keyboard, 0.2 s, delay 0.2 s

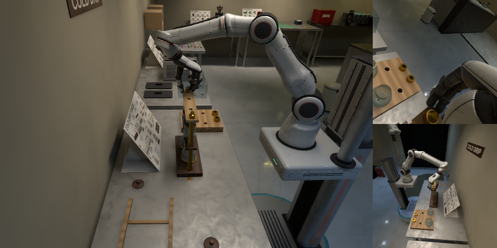R 19 491 1150, 0 100 -1, 87 0 50, 37, tips 21 37 177, 34 95 178, 9 95 178, -14 57 94, -30 55 85. Base. Camera 840, 2 53 85, 100 -3 0

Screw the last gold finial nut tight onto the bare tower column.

> q21
